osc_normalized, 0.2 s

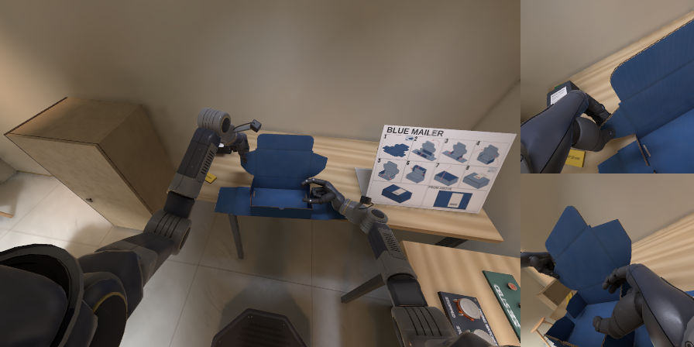R 560 -82 72, -10 98 -18, 99 12 11, 48, tips 15 15 124, 24 78 125, 7 79 125, -10 40 67, -22 39 59. L 616 155 154, -11 -20 -97, -99 -6 12, 0, tips 15 -41 123, 23 -54 126, 5 -52 124, -10 -42 56, -22 -41 51. Base. Camera 108 13 666, 65 11 -75, 16 -99 0

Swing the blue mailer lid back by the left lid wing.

[0.000, 0.000, 0.000, 0.000, 0.000, 0.000, 0.01, 0.000, 0.000, 0.000, 0.000, 0.000, 0.000, 0.001, -0.008, 0.000, 0.000, 0.000, 0.000, 0.000, 0.000, 0.000, 0.034, 0.001, -0.002, -0.028, -0.004, -0.208, 1.00, 0.000, 0.000, 0.000, 0.000, 0.000, 0.000, 0.000, 0.000, 0.000, 0.000, 0.000, 0.000, 0.000, 0.000, 0.000, 0.000, 0.000, 0.000]
